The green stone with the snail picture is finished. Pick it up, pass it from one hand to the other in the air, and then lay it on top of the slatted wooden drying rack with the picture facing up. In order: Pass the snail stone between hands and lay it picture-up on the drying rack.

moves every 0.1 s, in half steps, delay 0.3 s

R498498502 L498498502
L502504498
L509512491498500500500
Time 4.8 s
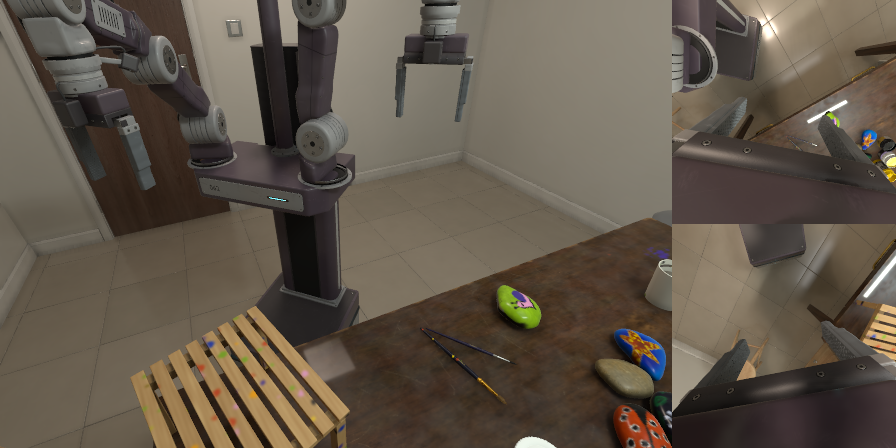C533 R402559386500600500593500462110e402518444 L546549432500600500593500462110e490495459

L524530477494498501500
L540548464490496503500
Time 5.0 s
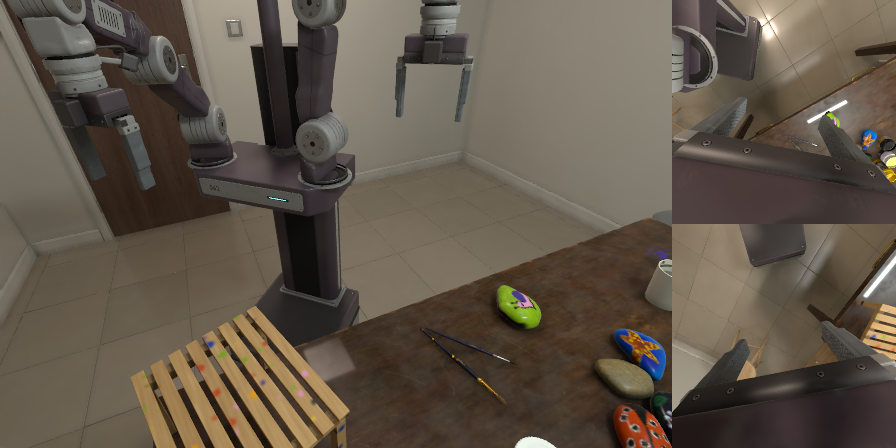C533 R402559386500600500593500462110e402518444 L546549432500600500593500462110e490495459

L555566452488496505500
L564578443486496503500
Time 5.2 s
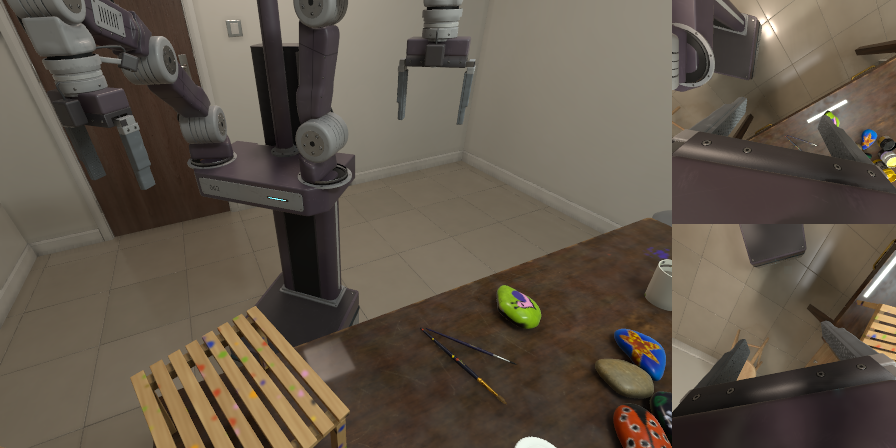C533 R402559386500600500593500462110e402518444 L547550431500600500593500462110e491495459

L570584436486494503500
L572586434484494504500
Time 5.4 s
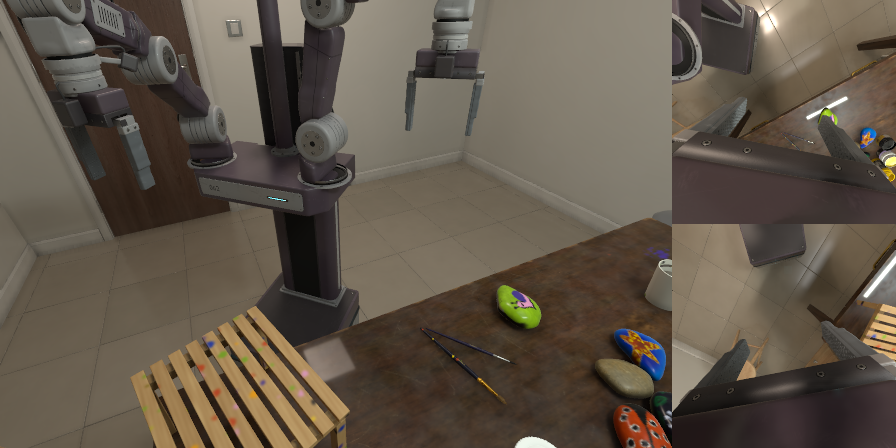C533 R402559386500600500593500462110e402518444 L552557426498600496593500464110e495496457

L572586434484494502500
R498500502 L572586436484494502500
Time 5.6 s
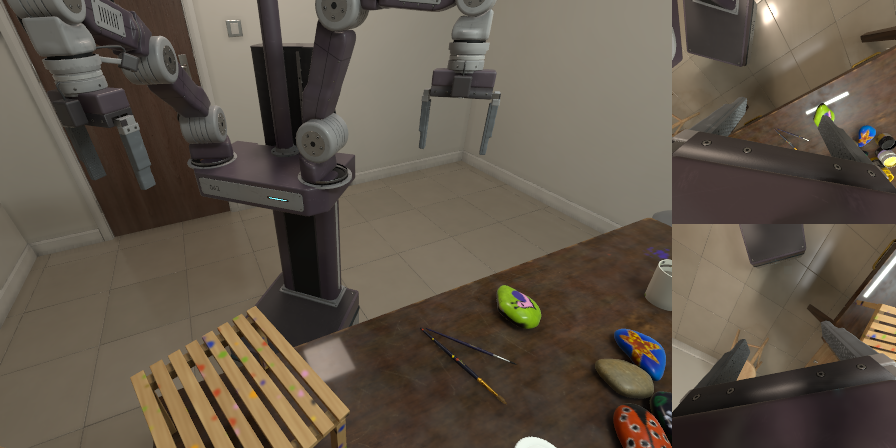C533 R403559386500600500593500462110e402518444 L559566419496600491594501465110e502497454

L572586434484496502500
L574586434482494502500
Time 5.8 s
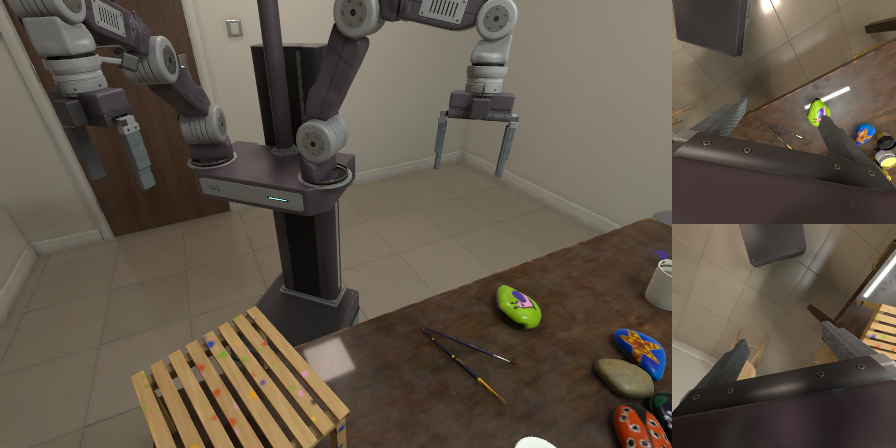C533 R403559386500600500593500462110e402518444 L567575412494599486594501467110e511500450

L570588434482494502500
L564590435482494502500
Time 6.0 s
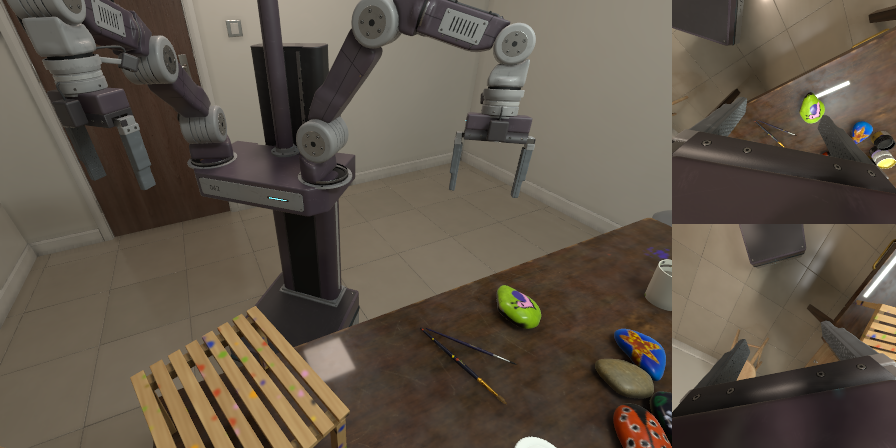C533 R403559386500600500593500462110e402518444 L574584406493598482595501469110e520504446

L550590440484494502500
L533586448486494501500
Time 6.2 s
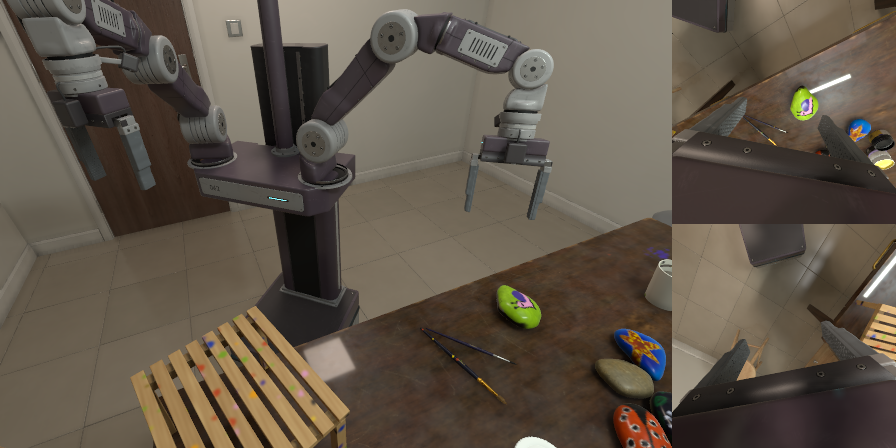C533 R403559386500600500593500462110e402518444 L582593399492597476596501471110e529511442

L514568462488496499500
L503546476492498499500
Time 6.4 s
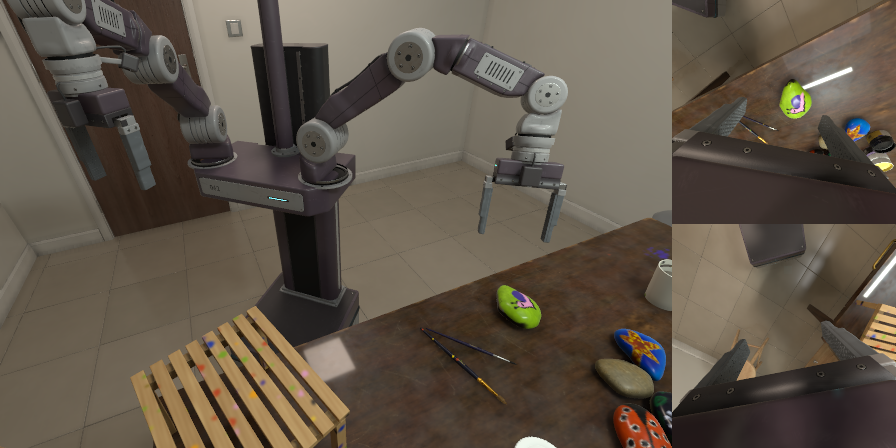C533 R403559386500600500593500462110e402518444 L588603392491595471596501472110e536519438

L499522488
L500508496498498498500
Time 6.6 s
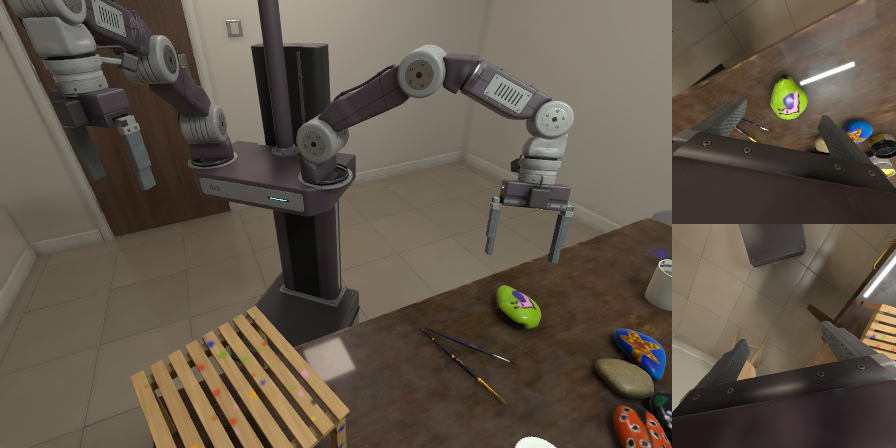C533 R403559386500600500593500462110e402518444 L591612387490594467597501474110e542526436

hold
L498496502
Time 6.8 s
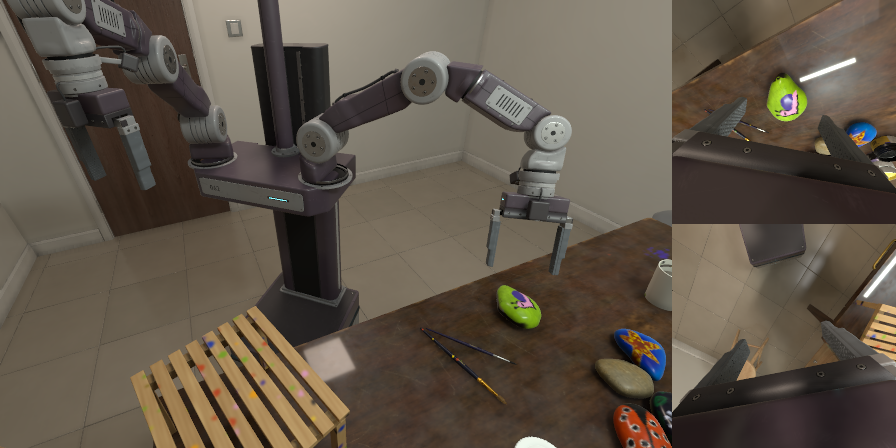C533 R403559386500600500593500462110e402518444 L591616385490593465597501474110e543529435

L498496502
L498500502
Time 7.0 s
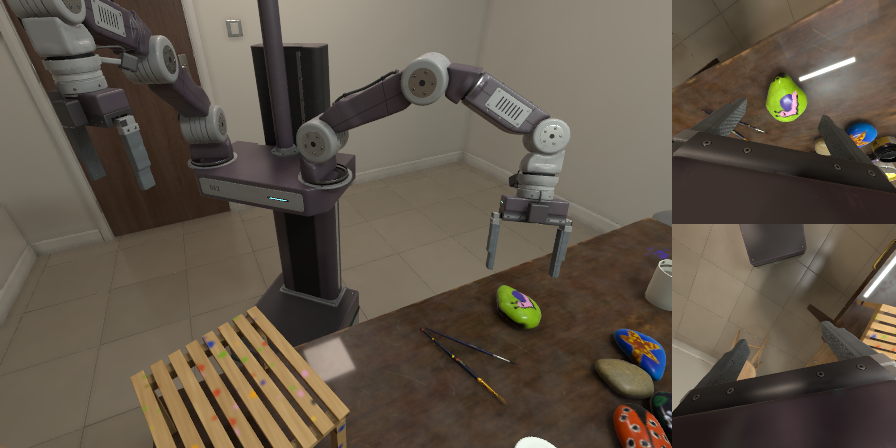C533 R402559386500600500593500462110e402518444 L591617385491593464597500475110e543530434

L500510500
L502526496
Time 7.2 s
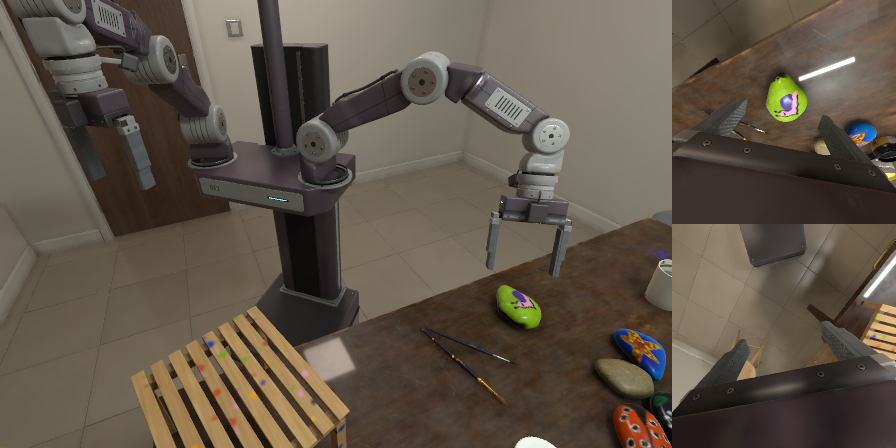C533 R403559386500600500593500462110e402518444 L591617385491593464597500475110e543529435

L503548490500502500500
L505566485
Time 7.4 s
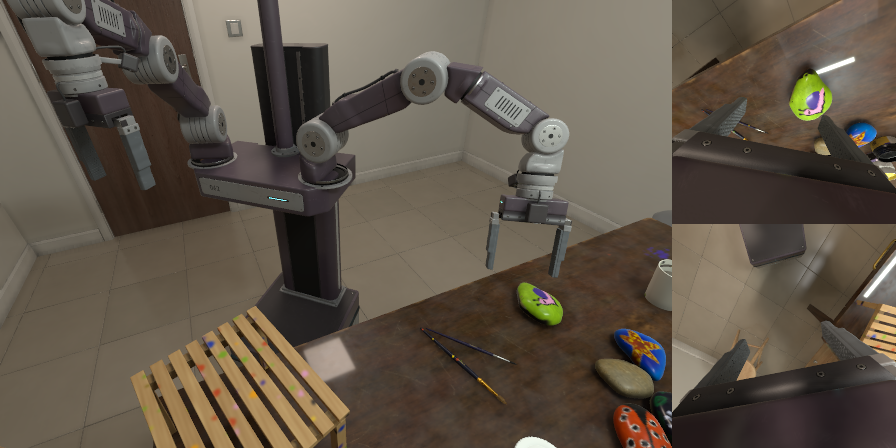C533 R402559386500600500593500462110e402518444 L591617385491593464597500475110e543529435

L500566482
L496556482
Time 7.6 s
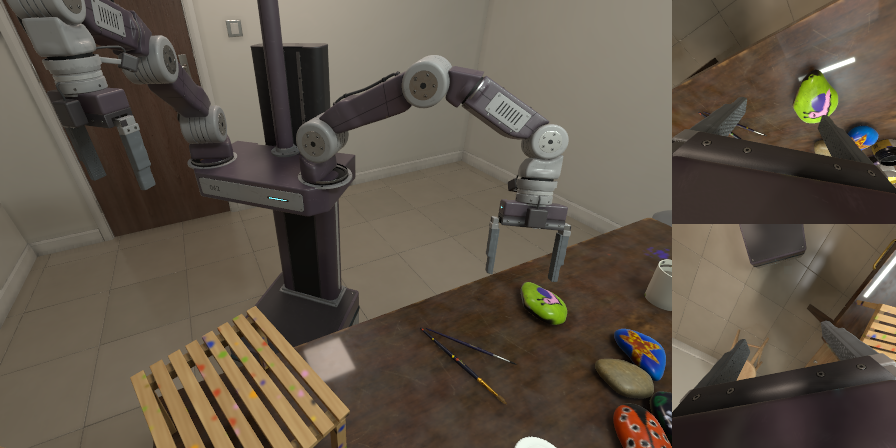C533 R402559386500600500593500462110e402518444 L591621384491593464597500475110e544531434

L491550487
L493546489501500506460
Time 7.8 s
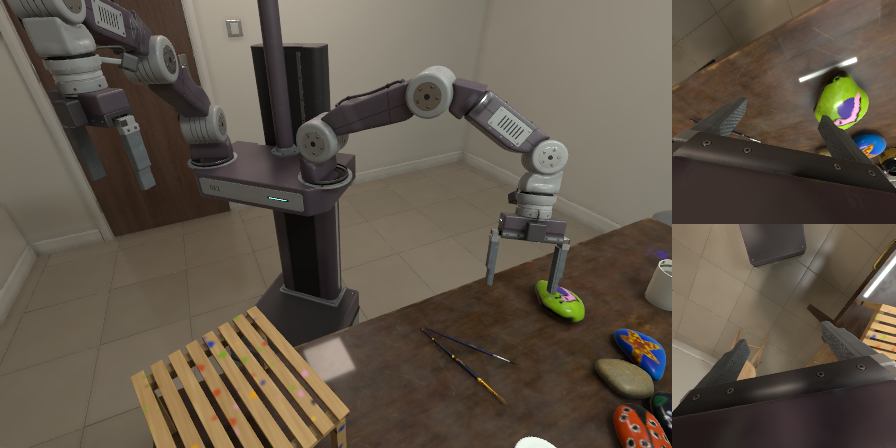C533 R403559386500600500593500462110e402518444 L592628382490593464597500474109e546536432

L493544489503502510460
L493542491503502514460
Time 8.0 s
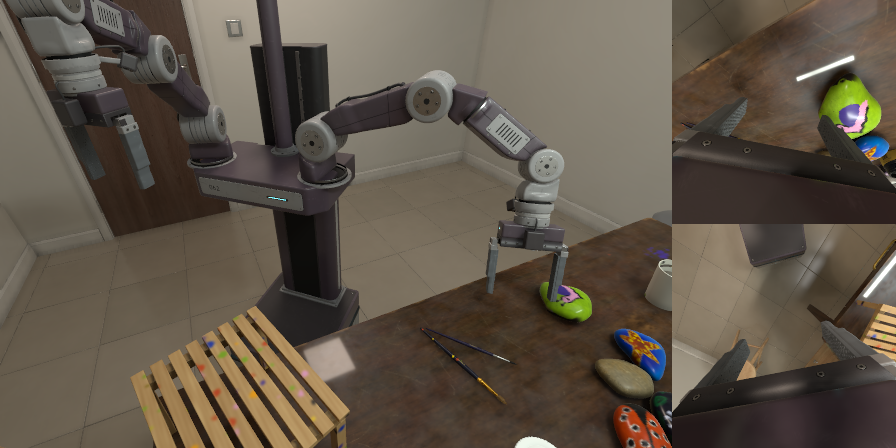C533 R402559387500600500593500462110e402518444 L592631381494593463597496475109e547538431

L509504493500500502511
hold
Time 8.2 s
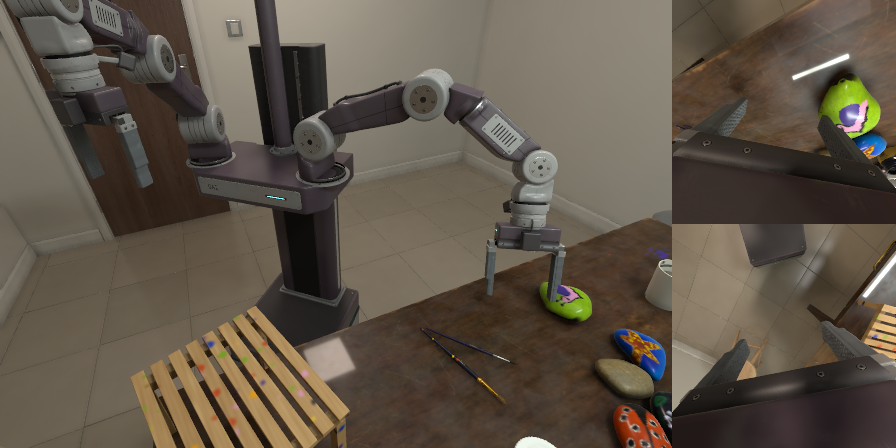C533 R401559387500600500593499462110e402518444 L592631381496592462597494475109e547538431

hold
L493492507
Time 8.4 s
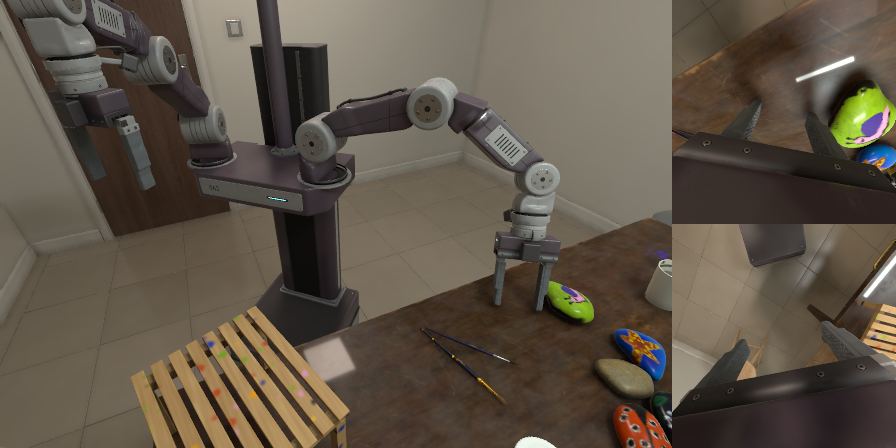C533 R403560386500600500593500462110e402518444 L592637379493593464597498475070e547541430

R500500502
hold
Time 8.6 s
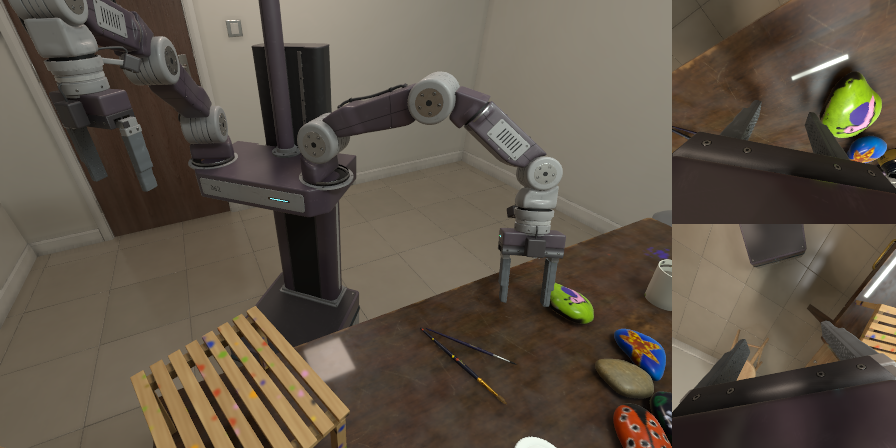C533 R403559386500600500593500462110e402518443 L593633379496593463597494476069e546538430

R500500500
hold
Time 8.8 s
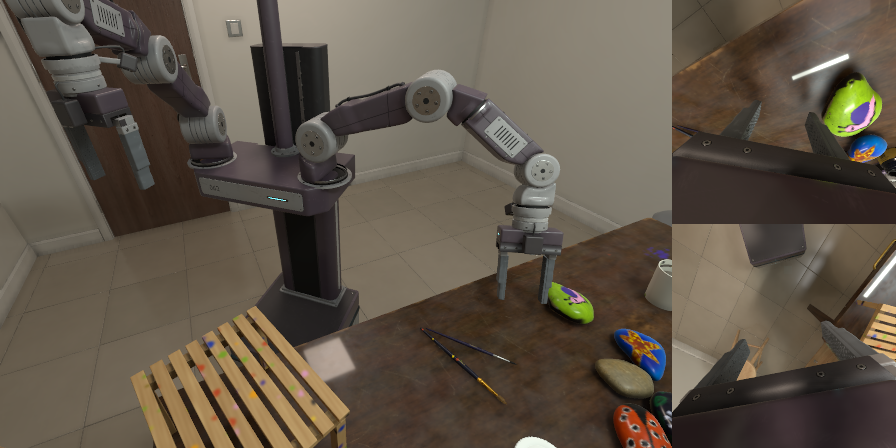C533 R402559386500600500593500462110e402518444 L593632380496593462597494476069e546538431

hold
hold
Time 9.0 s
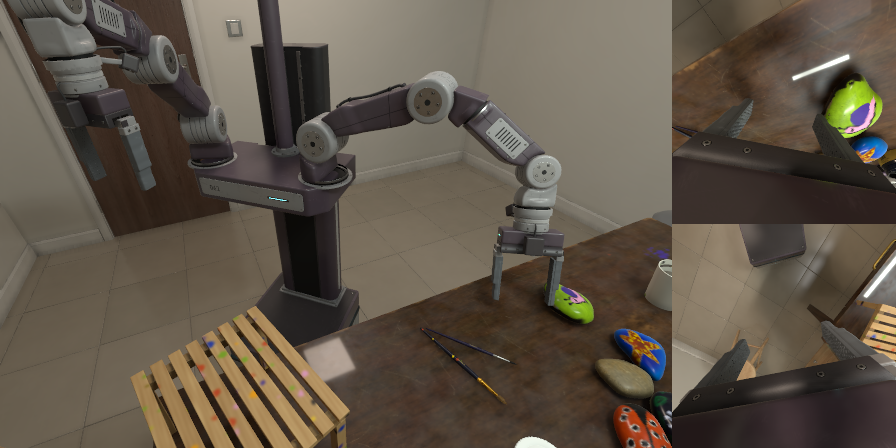C533 R403559386500600500593500462110e402518444 L593633379495593463597495475106e546538431

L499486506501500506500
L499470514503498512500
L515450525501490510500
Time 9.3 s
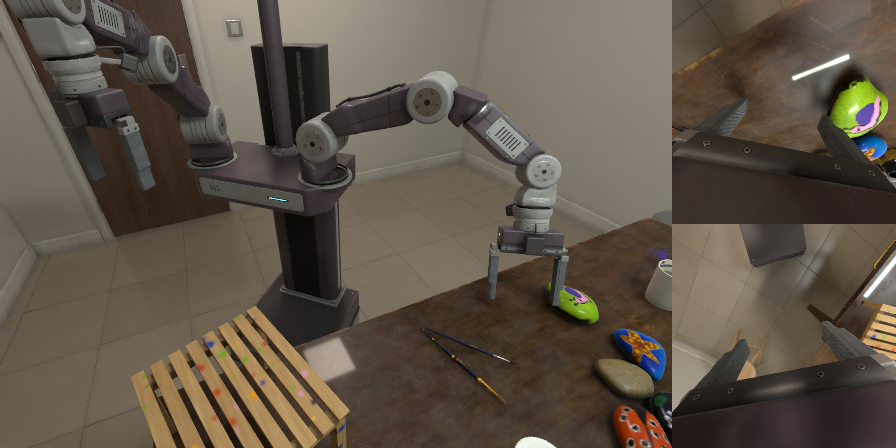C533 R402559386500600500593500462110e402518444 L593633379496593463597494476109e546538431

L531440531498478504500
L556452532494460501500
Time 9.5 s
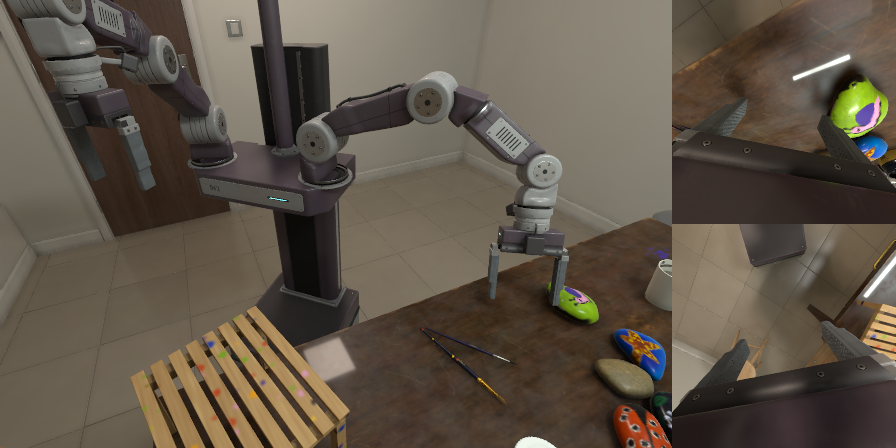C533 R403559386500600500593500462110e402518444 L593633379495593463597495476109e547538431

L573474529492444501500
L579488522492442499500
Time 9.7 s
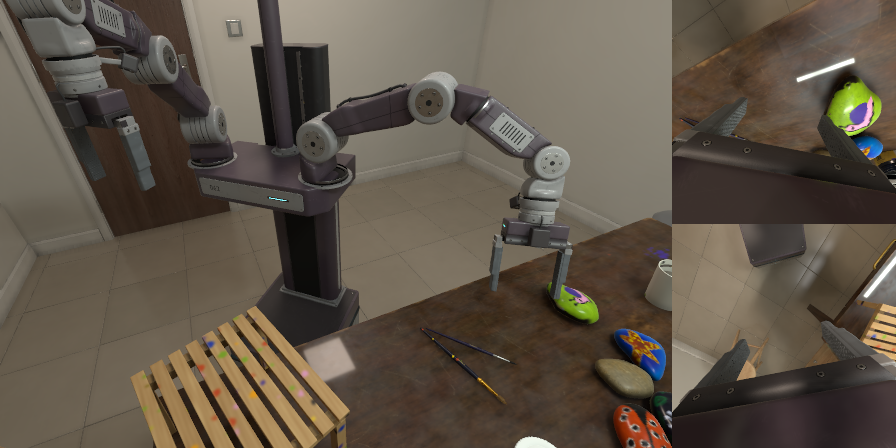C533 R402559386500600500593500462110e402518444 L594629381492593464597500477109e547538432

L570490519494448499500
L548492515496462498500
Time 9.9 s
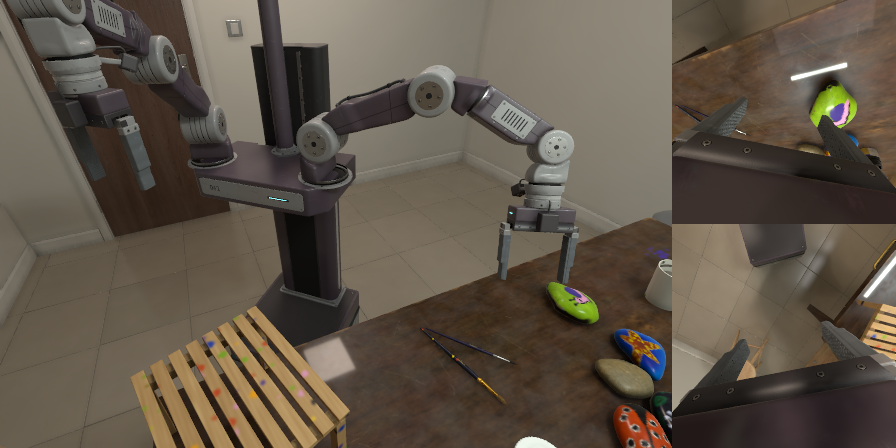C533 R402559386500600500593500462110e402518444 L600622385496592461600500491109e547536435

L529494511498476498500
L513496505
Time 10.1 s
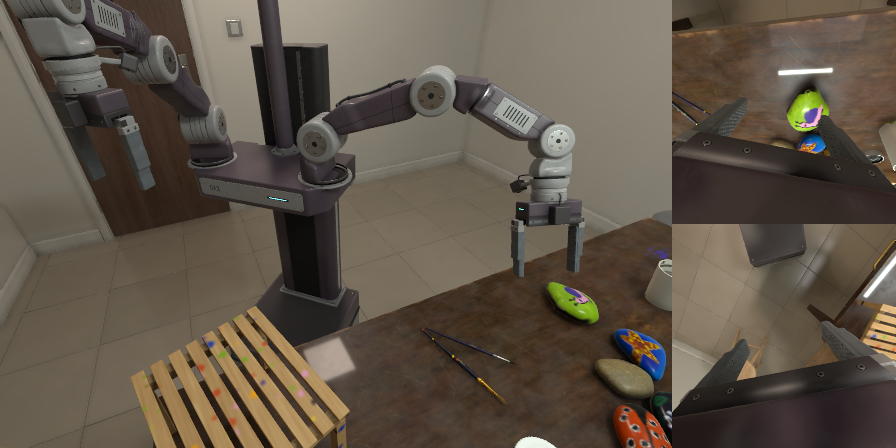C533 R402559386500600500593500462110e402518444 L608621387505591459599501513109e549537437

hold
hold
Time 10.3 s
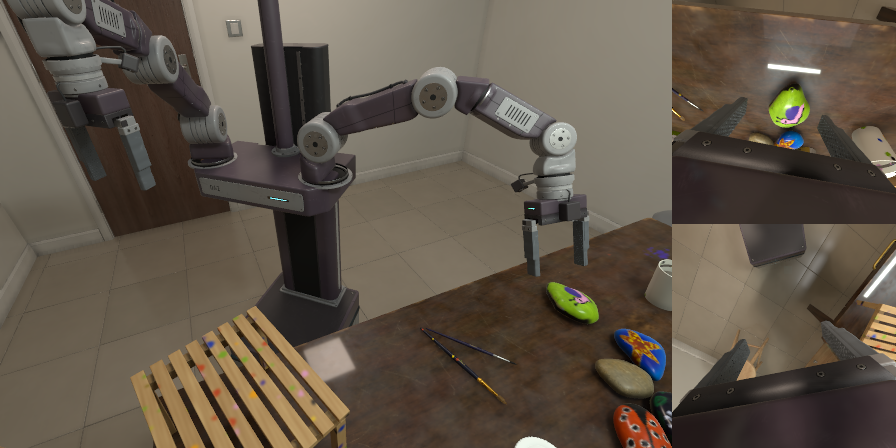C533 R403559386500600500593500462110e402518444 L614620389511590458596501528109e549537438

hold
hold
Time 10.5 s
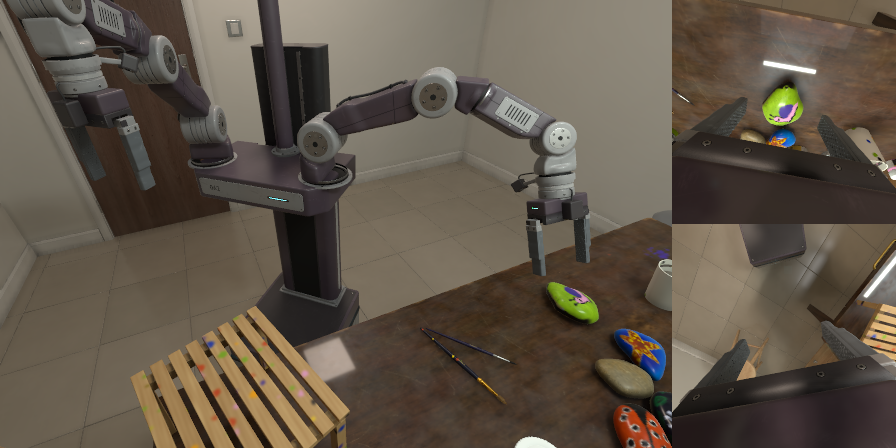C533 R402559386500600500593500462110e402518444 L616620390514590459595501532109e550538438

L496496502
hold
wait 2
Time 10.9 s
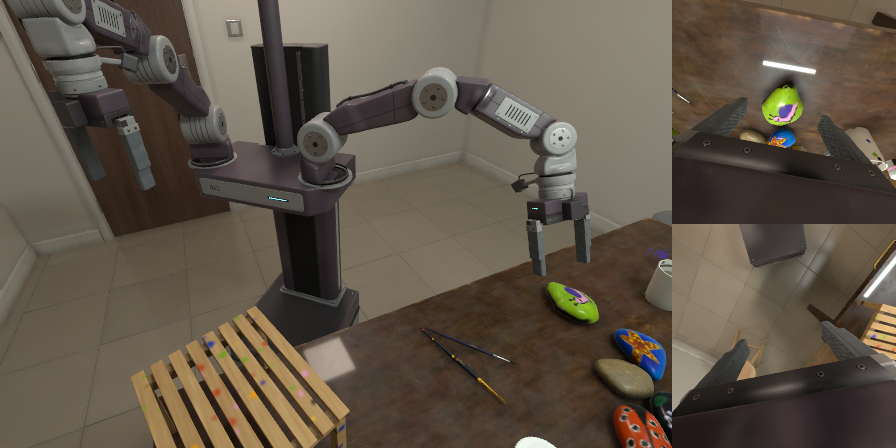C533 R402559386500600500593500462110e402518444 L616620390514590459595500532109e550538438

L500508496
L501520490
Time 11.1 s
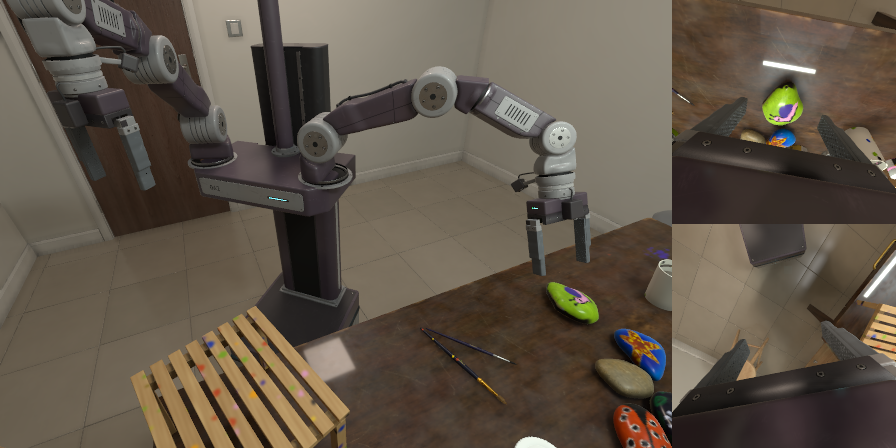C533 R402559386500600500593500462110e402518444 L616620390514590459595500532109e549537438

L506540481
L509554475
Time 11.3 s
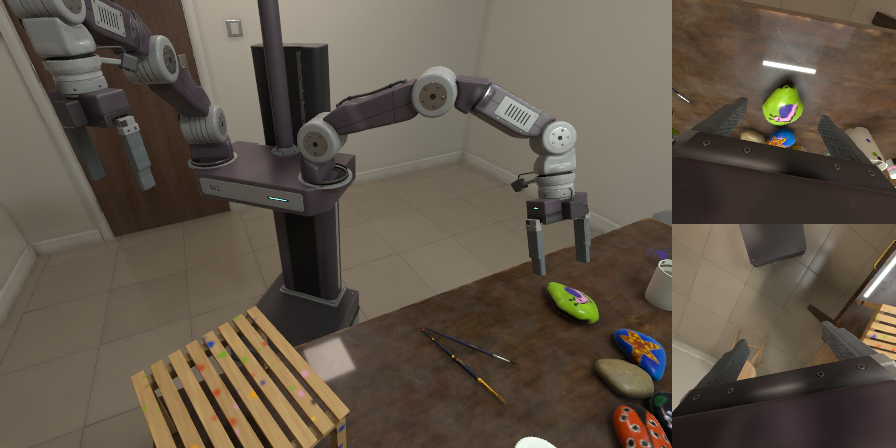C533 R402559386500600500593500462110e402518444 L616620390514590459595500532109e549537438

L509558473
L508550477
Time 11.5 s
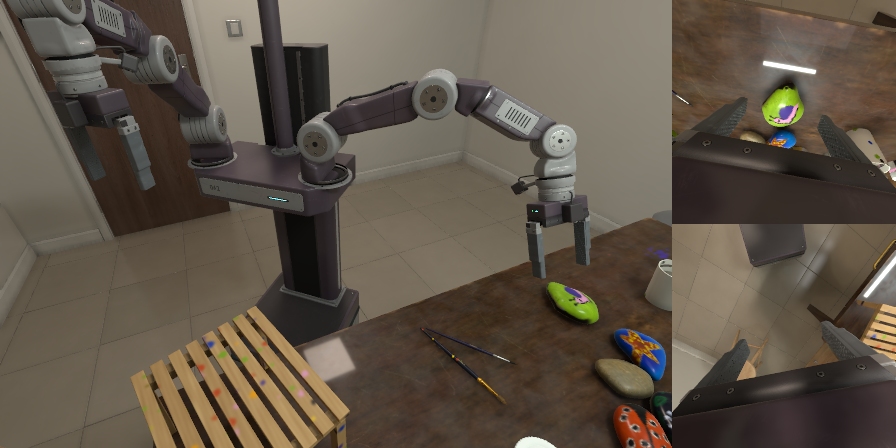C533 R402559386500600500593500462110e402518444 L616622389513590459595500532109e550539438

L506536483
L503522490
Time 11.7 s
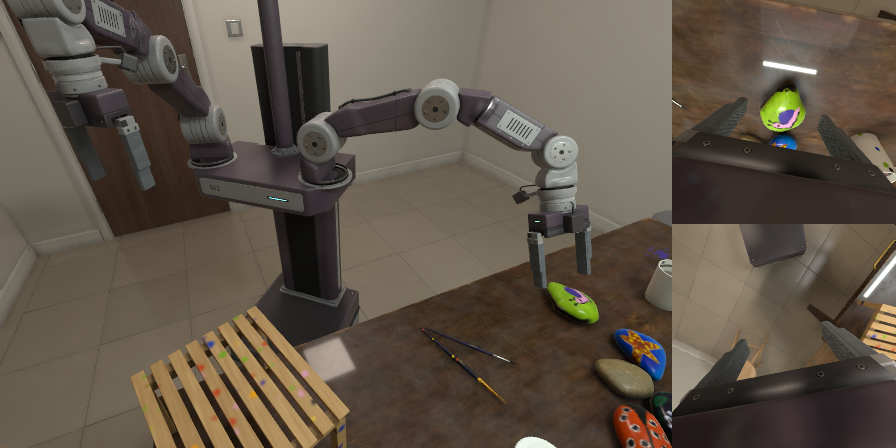C533 R402559386500600500593500462110e402518444 L617627386513590459595500532109e552545436

L499510494
hold
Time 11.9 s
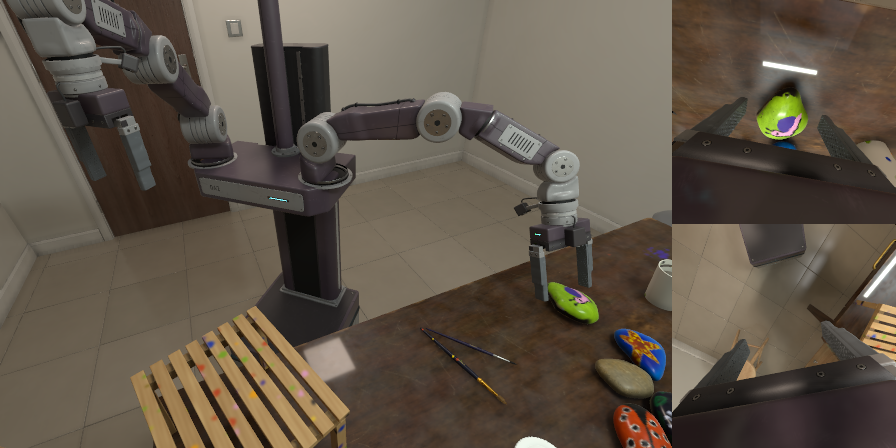C533 R403559386500600500593500462110e402518444 L618633383513590459595501532109e553551434

hold
L498496502500500500460
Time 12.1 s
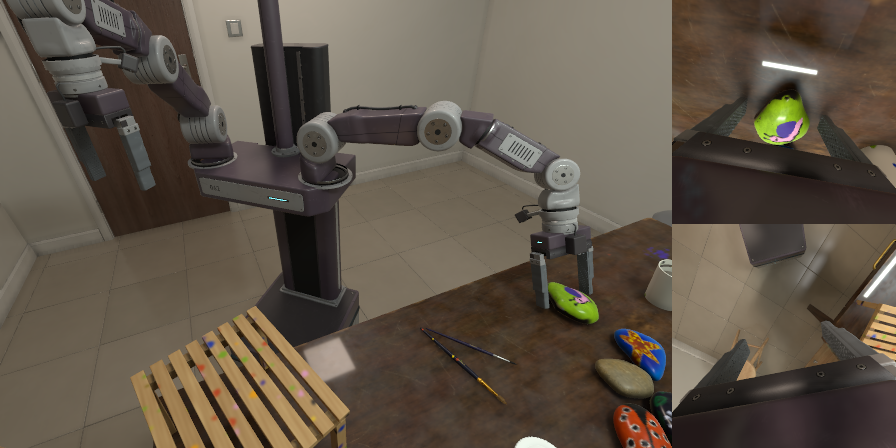C533 R402559386500600500593500462110e402518444 L618636382513590459595500532109e553554433

L498498502500500500460
L498498502498500500460
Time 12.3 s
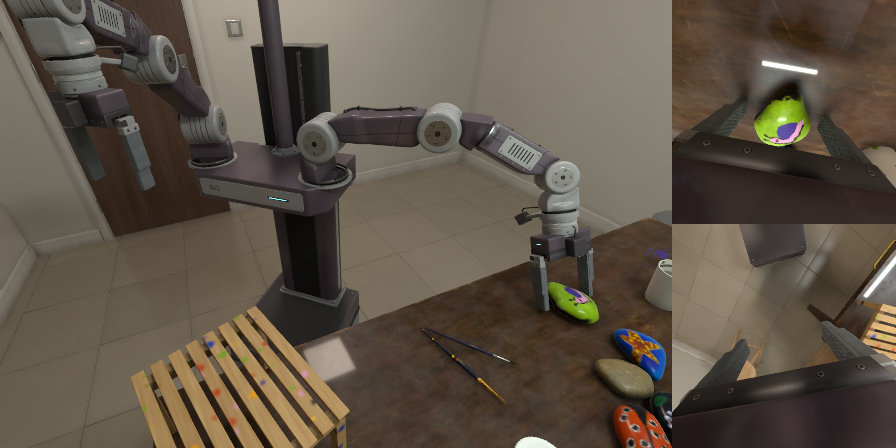C533 R402559386500600500593500462110e402518444 L618637381513590459595500532109e553555433

L498498502498500498460
L498496502500500498490
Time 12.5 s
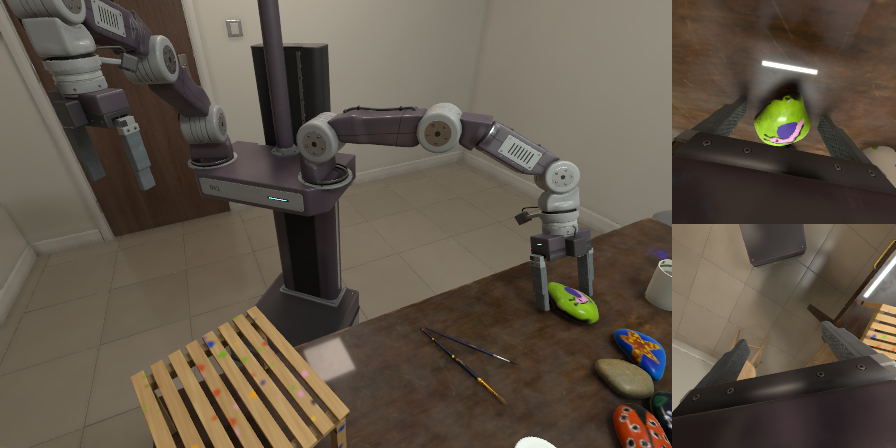C533 R402559386500600500593500462110e402518444 L618637381513590459595500532109e553555433

L498496502500500500490
L498496502500500500490
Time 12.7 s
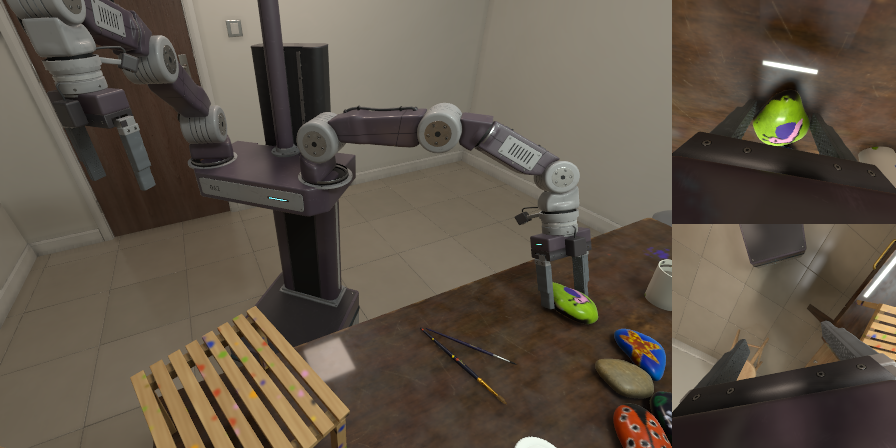C533 R402559386500600500593500462110e402518444 L618637381513590458595501532082e553555433

L498488502
L496478502
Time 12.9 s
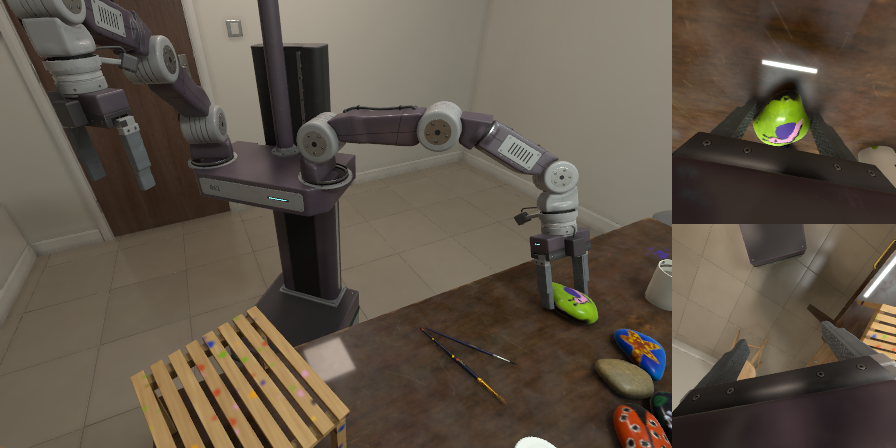C533 R402559386500600500593500462110e402518444 L618637381514590458595500532083e553554433

L494458505
L492446505
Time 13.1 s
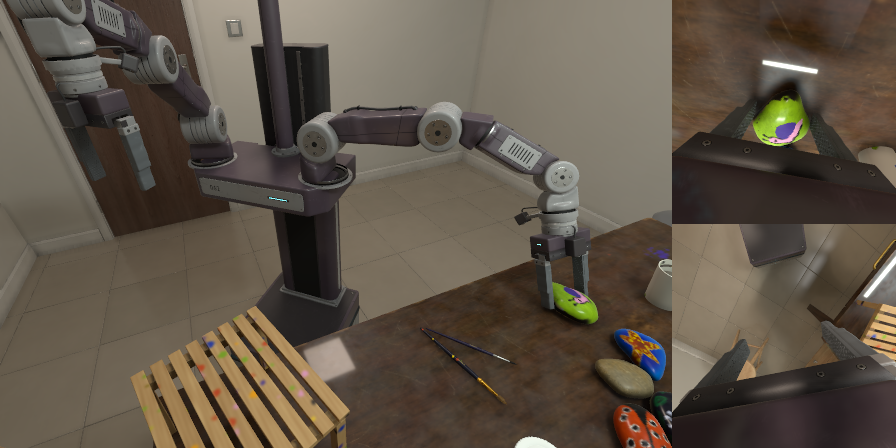C533 R403559386500600500593500462110e402518444 L618637381514590458595500532083e553554433

L493450507
L494464505
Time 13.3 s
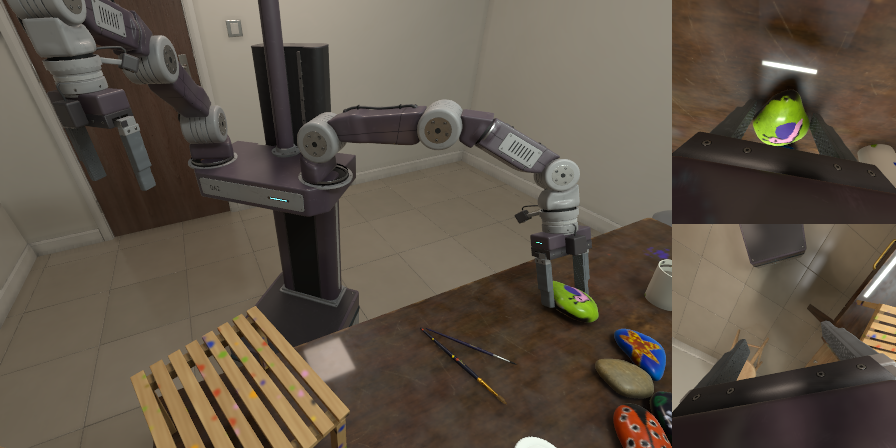C533 R403559386500600500593500462110e402518444 L618635382514590459595500532083e553553433

L496480502
hold
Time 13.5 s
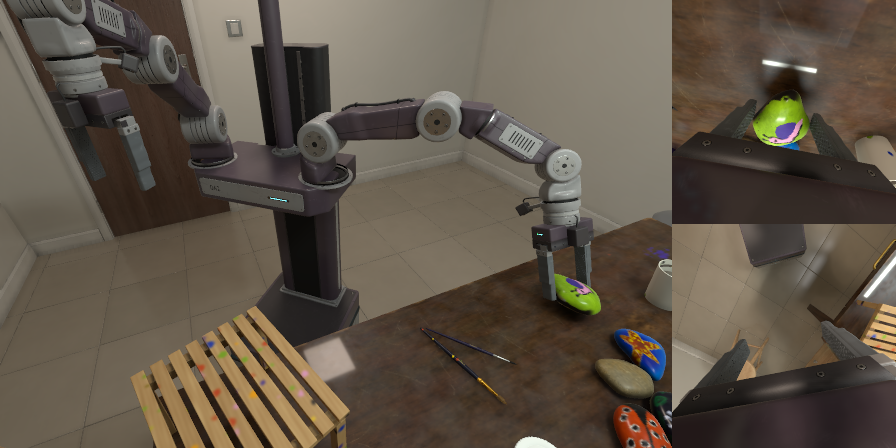C533 R402559386500600500593500462110e402518444 L618629382514590459595500532083e552549434

hold
hold
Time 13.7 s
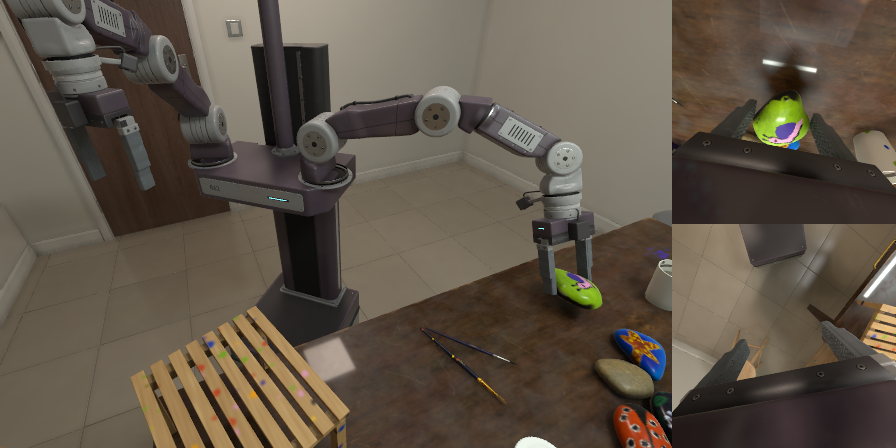C533 R402559386500600500593500462110e402518444 L617627382514590459595500532083e551546434

R500500502498498500500 L486488499498504500500
R502502500494494501500 L472480497498512500500
R503506494490486503500 L449466491500522500500
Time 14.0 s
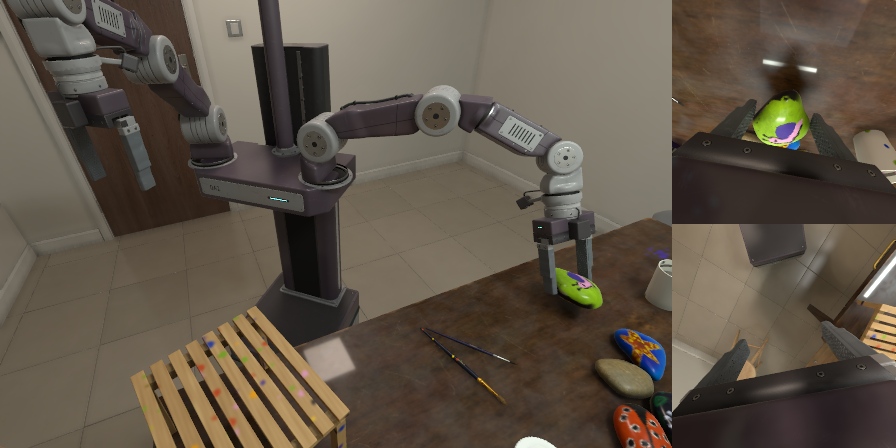C533 R403559386500600500593500462110e402518444 L617627382514590459595500532083e551546434

R507510489486480503500 L426454486500532500500
R512514485480474504500 L403440480498544500500
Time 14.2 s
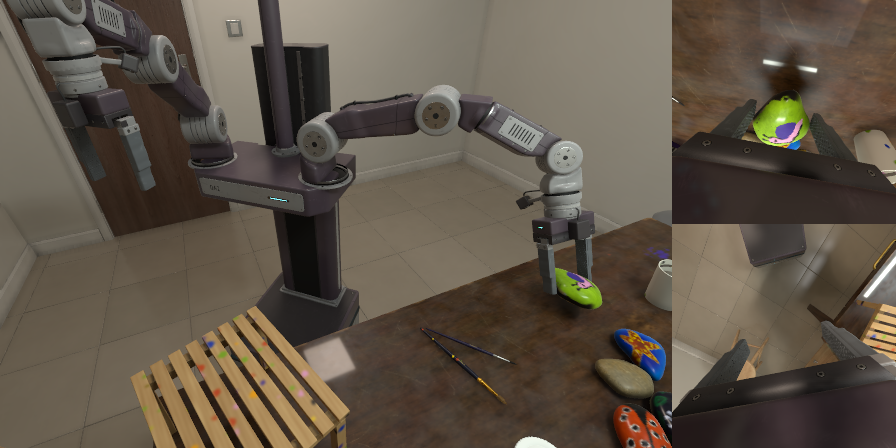C533 R403559386500600500593500463110e402517444 L616626382513590458595500531083e551545434

R516516482476470504500 L389434477498550500500
R520516480472466505500 L381432478500552500500
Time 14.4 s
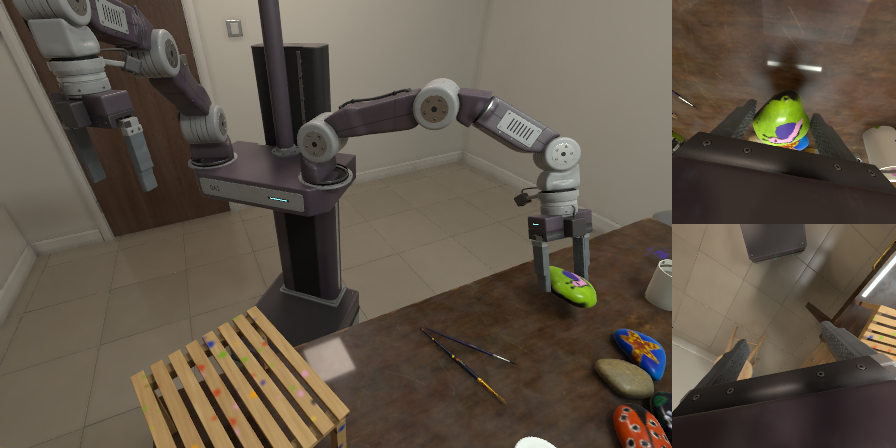C533 R403560385499600497594500467110e402515447 L612624381510590458597500524083e549541434

R524518477470462503500 L379434476500554500500
R524518475470462501500 L377440477498554502500
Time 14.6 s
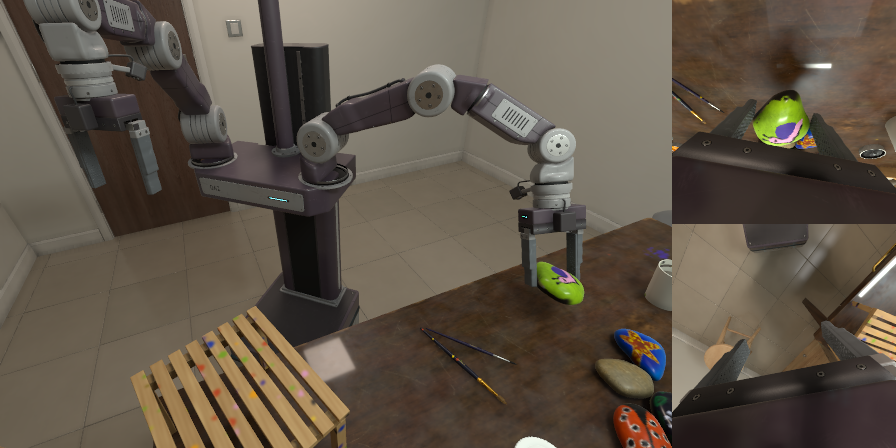C533 R405562383498600490597500475110e403511451 L603618379504590456600500509083e546533434

R526518475470462499500 L375448477498554502500
R528516475469462495500 L371456475500556502500
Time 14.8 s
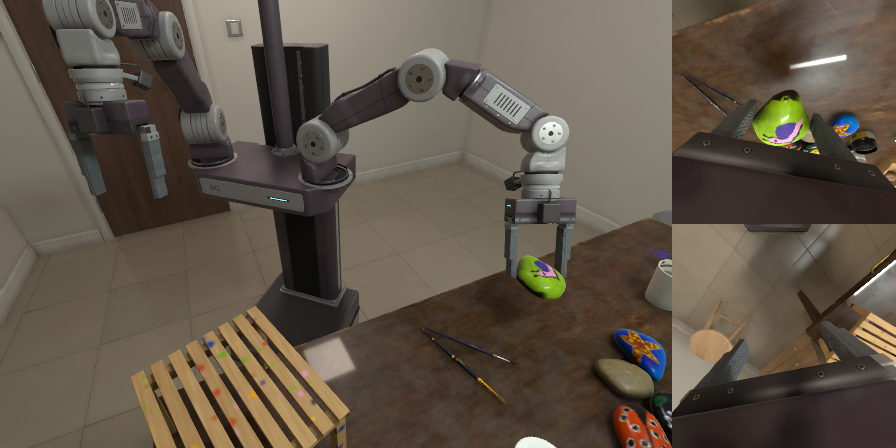C533 R407564381498598481599500487110e404507457 L591612376496590457600499491083e540526433

R528516477469460493500 L369462476500556500500
R528518479471460491500 L369470476498554500500
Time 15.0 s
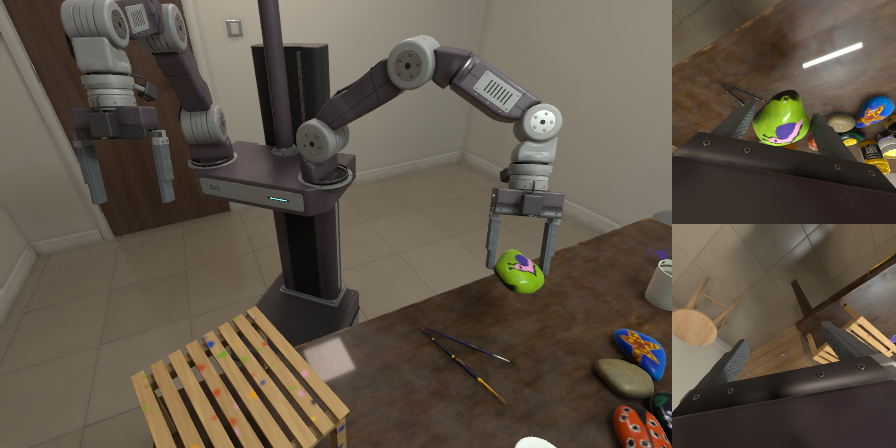C533 R409566379499596473600500498110e404504462 L581607374490590458597499476083e535521433

R528516479471462489500 L367476478498554502500
R530516479472462487500 L367482478500554502500
